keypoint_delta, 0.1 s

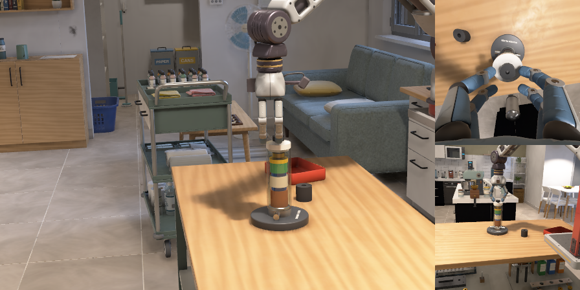R 113 357 1605, 0 100 0, -6 0 -100, 38, tips 19 -27 146, 18 27 147, -18 27 147, -18 -27 146. Camera 572, -1 23 97, 100 3 0

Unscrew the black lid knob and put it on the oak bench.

R503500509532500493468500506t500499501i500500500m500499500r500500500
